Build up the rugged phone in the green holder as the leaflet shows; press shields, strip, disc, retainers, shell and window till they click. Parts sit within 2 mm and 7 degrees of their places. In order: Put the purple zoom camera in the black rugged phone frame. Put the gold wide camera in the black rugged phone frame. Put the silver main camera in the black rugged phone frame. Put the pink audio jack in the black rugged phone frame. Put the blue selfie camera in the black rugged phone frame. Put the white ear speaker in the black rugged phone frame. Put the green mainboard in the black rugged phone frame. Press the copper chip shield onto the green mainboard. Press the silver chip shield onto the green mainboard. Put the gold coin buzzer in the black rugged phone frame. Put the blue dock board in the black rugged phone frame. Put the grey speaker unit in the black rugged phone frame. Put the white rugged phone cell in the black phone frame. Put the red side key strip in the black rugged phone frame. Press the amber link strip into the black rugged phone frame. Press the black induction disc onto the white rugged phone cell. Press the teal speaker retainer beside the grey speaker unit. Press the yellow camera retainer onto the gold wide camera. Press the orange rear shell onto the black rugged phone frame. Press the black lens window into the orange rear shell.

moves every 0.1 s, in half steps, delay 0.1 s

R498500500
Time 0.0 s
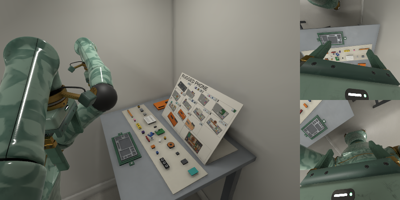C530 R448577317500600499511499401110e459553253 L431589421500600501490499600110e458564360

R498498500
R498494498
R498492498e489484494 Le502498500
R498488498e487478492
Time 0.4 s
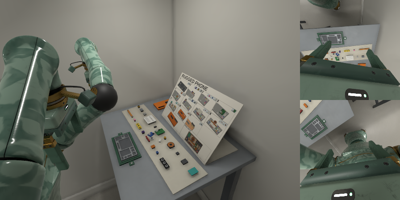C530 R448576317500600499511499401110e458551253 L431589421500600500490499600110e458564360

R496484499e487478494 Le502498500
R498482500e487478496 Le504500499
R498480500e485474496 Le504498499
R498476500e483470495 L498500498e502498500
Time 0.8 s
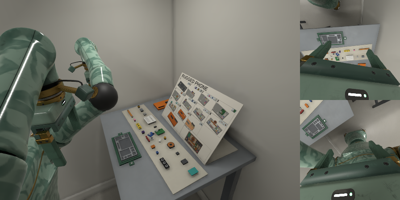C530 R447572317500600499511499401110e455546252 L431589421500600500490499600110e459563360

R498472498500500498500e483468495 Le502498498
R498470500e483466497 Le502496498
R498470500e481464497 Le502496498
R498468500e481462495 Le502498500
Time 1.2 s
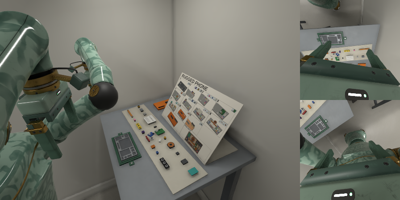C530 R447566317500600499511499401110e451538251 L431589421500600501491499600110e459562360

R498464500e481460497 Le500498498
R498460500e481458497 L498500500e500496498
R498460498e481458497 Le498498498
R500458498e479456497 Le497498496
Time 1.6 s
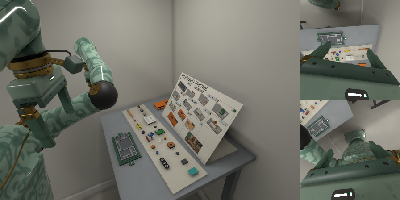C530 R447557317500600499511499401110e446529250 L431590421500600500490500600110e459562359

R500458500e479456497 Le497498496
R498456500e480454499 Le495498497
R498454500e480454499 Le493498495
R500454500e480454499 Le493498495
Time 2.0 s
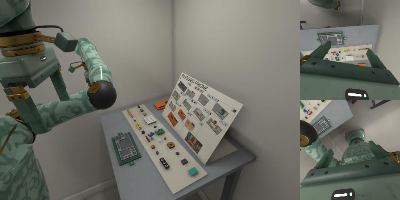C530 R447547317500600499511499401110e442518250 L431590421500600500490500600110e458561359

R500454500e480454501 Le493498495
R500456500e480456501 L498498500e491498495
R500454500e480456501 Le491498495
R498454500e482456501 Le491500495
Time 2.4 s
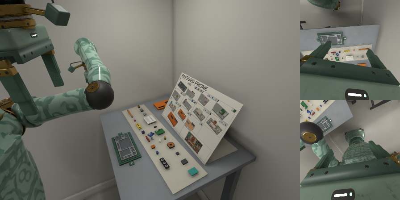C530 R447537317500600499511499401110e437508251 L431590421500600500490500600110e456561358

R498456500e482456501 Le489500494
R500456500e484456501 Le489500494
R500458498e486458500 L498498500e487500494
R500460498e486458500 Le487498494
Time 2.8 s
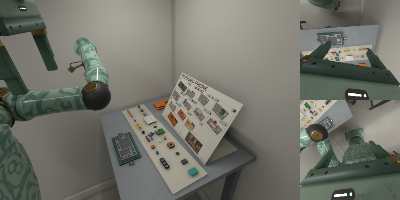C530 R447528317500600499511499401110e434498251 L431590421500600500490500600110e453561357

R500462500e488460502 Le487500494
R500462500e490462502 Le485500494
R500464500e492462501 L498498500e485500494
R500468500e492464501 L498498500502500500500e485500494
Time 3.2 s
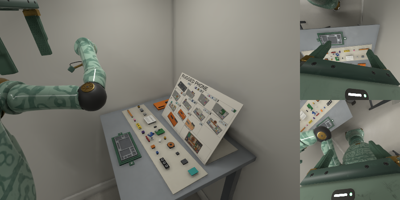C530 R447520317500600499511499401110e431490252 L431590421500600500490500600110e450560356

R500470500e490468502 Le487500494
R500472500e490472502 L500498498500500500500e489500496
R500474500e492476501 Le489498498
R498476500e494478501 L500496500e489498498
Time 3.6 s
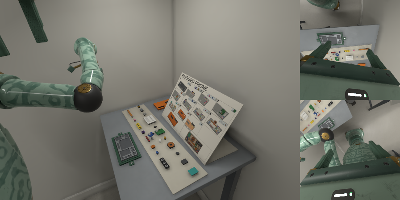C530 R447514317500600499511499401110e429483252 L431590421499600500490500600110e447561355

R498480500e496482501 Le492498499
R500484498e496486501
R500488498500500502500e496488501
R500490500e496490501
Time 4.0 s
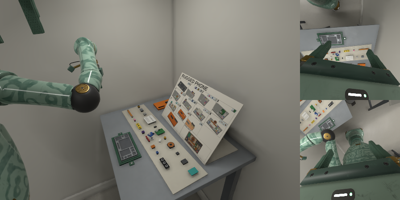C530 R447510317500600499511499401110e429480252 L431590421500600500490500600110e446560354

L498496500
hold
hold
hold
hold
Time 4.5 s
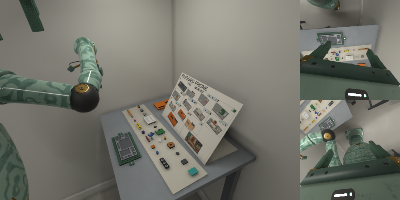C530 R448510317499600499511499401110e428479253 L431589421500600500490500600110e445560354

B503502497
B508504492
R502498502 B514507486
B519509481
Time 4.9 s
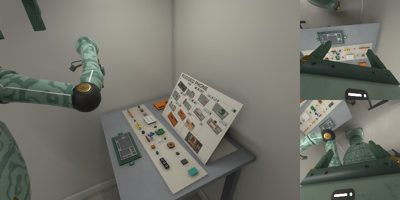C530 R451509317500600499509500400110e430479253 L437589421500600501493499600110e450560355

B522510478
B524511477
B524512476
B523512476
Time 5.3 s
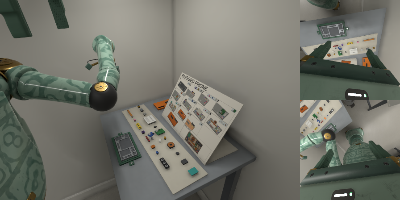C530 R462510317499600499502500400110e437479254 L456589422500600500500499600110e464560354

L500500500 B522511478
B519509481
B515507485
B510505490
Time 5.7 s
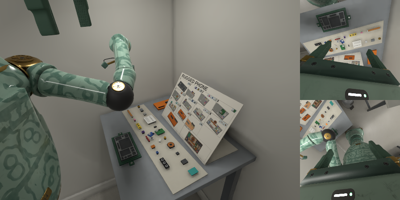C530 R472510316499600499496499400110e442479255 L472590421500600500506500600110e475560353

hold
hold
hold
hold
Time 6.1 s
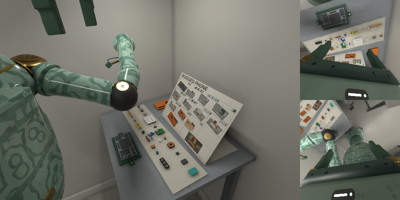C530 R472509316499600500495499400110e443479255 L473589421500600500507500600110e476560353

hold
hold
hold
hold
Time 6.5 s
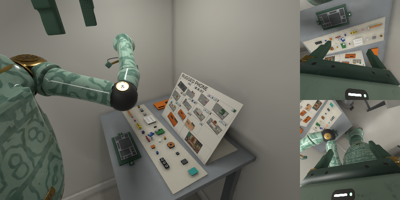C530 R473510316499600499495499400110e443479255 L473589421500600500507500600110e476560353

L498498500
L495490505502498502500
L486472516507492503500
L474450528513486504500
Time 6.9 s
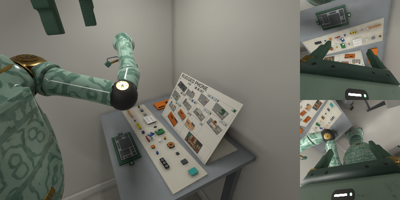C530 R473510316499600499495499400110e443479255 L472587422499600503504497600110e477559354

L459428537519480507500e509482529
L446408541524474510500e509478541
L429388540526466512500e510468547
L410374533529458514500e509460555
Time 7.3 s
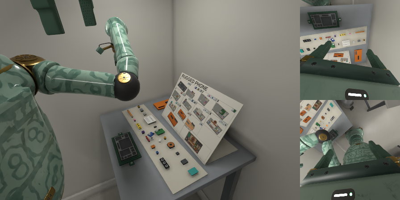C530 R473510316499600499495499400110e443479255 L460566431490598519485480597110e479553362

L391366517530448513500e507456560
L374360496530438513500e504450564
L365364467530432511500e497448569
L362374437528424510500e491446570
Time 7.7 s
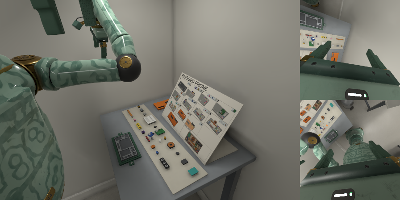C530 R473510316499600499495499400110e443479255 L434536430469590531448457574110e480542376

L368390408524416508500e485448573
L380410381521412505500e480450576
L403434362518410499500e475452573
L432458351514408496500e469456572
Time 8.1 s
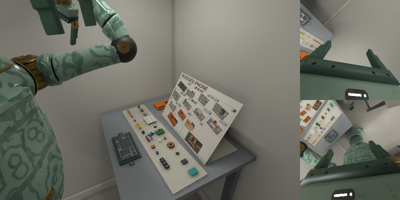C530 R473510316499600499495499400110e443479255 L408516406450585520418447520110e476529391

L461478346511408492500e465462574
L493496353508412489500e459466571
L520510371506416485500e458472565
L540520392507422483500e460476555
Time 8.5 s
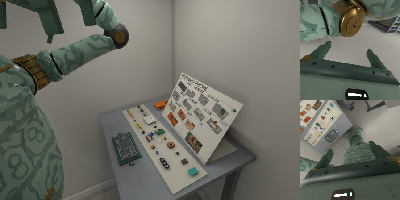C530 R473509316499600500495500400110e443479255 L405514374453588494420455460110e468521405

L551526415509430482500e460480553
L553526439510440484500e462480540
L548526460512448484500e469484533
L543524475512458486500e473484522
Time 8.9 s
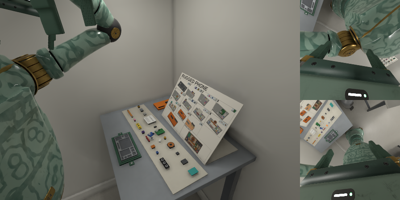C530 R473510316499600499495499400110e443479255 L416520360470594485443469423110e460517414

L534520484511466490500e479490520
L525514490507476493500e486496516
L514508496503486493500
hold
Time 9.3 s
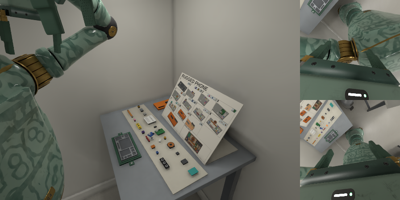C530 R473509316499600499495499400110e443479255 L422524357478596486458477412110e457515417

L500500500
L500498498500500500500
hold
L500500500500500500493
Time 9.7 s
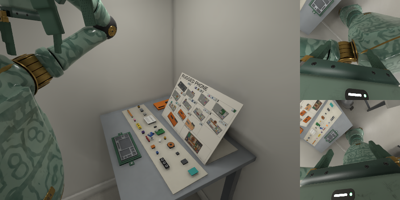C530 R473510316499600499495499400110e443479255 L422523357478597486458478412110e457515417

L509508509
L523520519500500500493
L537534529
L546548535500500500493
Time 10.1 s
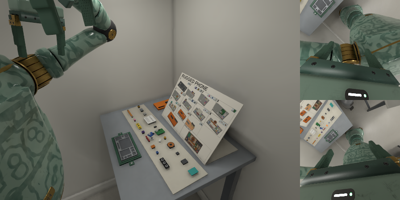C530 R473509316499600500495500400110e443479255 L427528361478596485458477412096e454521422

L553560540
L556568546500502500493
L556572548502504498500
L556574548501506496493
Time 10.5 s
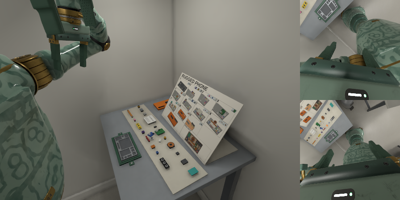C530 R473509316499600500495500400110e443479255 L440543371478596486457477413082e439532435

L554576546503512495500
L552578546503516493493
L552582546503518491500
L548582547505518491493
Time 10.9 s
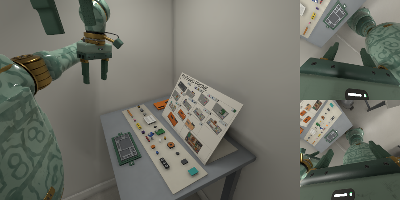C530 R473509316499600500495500400110e443479255 L452561381480597490448480417068e427537441

L546584545505518491500
L545586543503520491493
L541590544503520491500
L537590543502518489493
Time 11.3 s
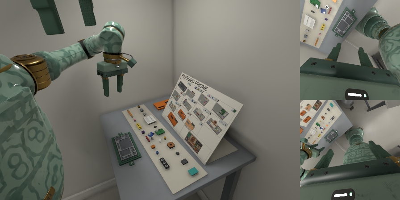C530 R473509316499600500495500400110e443479255 L461580391483598495435485425054e420540443

L535592541500520490500
L533592539500520490493
L532594537500520490500
L532594535500520490493
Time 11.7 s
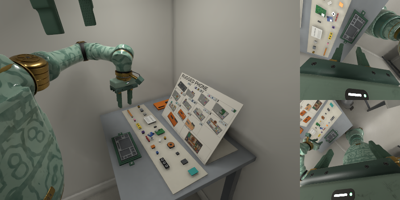C530 R473509316499600500495500400110e443479255 L469601401489599498424490436040e416542444

L530594536500520490500
L532596535500520490493
L533596531500522490500
L533596529500522488500
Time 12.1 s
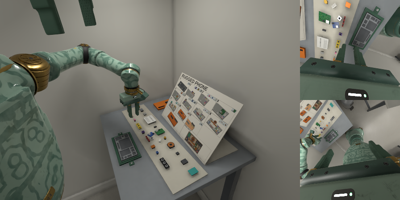C530 R473509316499600500495499400110e443479255 L475622409495600500414495449026e419546443

L528584524498516490500
L521568517499512494500
L514552510
L509538505
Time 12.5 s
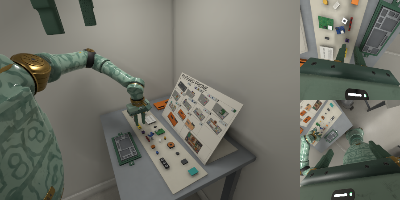C530 R473509316499600500495499400110e443479255 L480638413499600500410499457026e422552442

L504520499
L500506500500500498500
hold
hold
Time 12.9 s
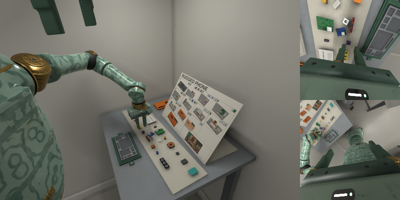C530 R473509316499600499495499400110e443479255 L481641414500600500410500457026e423553442

hold
hold
L502514502500498500500
L507528505500496500500e512506496
L505532505
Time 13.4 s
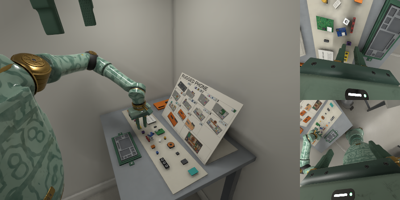C530 R472509316499600500495499400110e443479255 L481644414500600500410500456026e425554441

L502528502
L500524500
L500518500
L498510500
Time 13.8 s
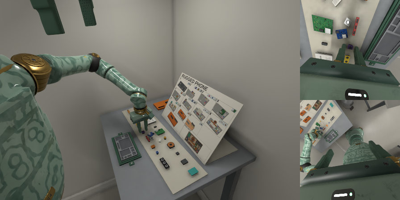C530 R473509316499600499495499400110e443479255 L482650415500600500411500455026e426556440

L498506500
L500504500
hold
hold
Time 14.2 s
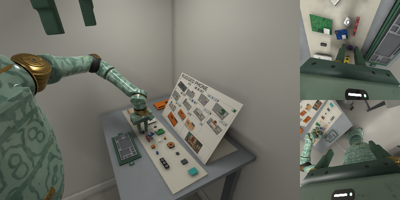C530 R473510316499600499495499400110e443479255 L482651415500600500410500455026e427557440

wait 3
L498498498
hold
hold
L500498500
hold
L500498500500500498493
hold
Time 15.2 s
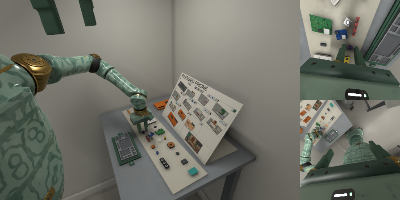C530 R473510316499600499495499400110e443479255 L482651415500600500410500455023e426556440

L498500500500500500493
hold
L500500500500500500494
hold
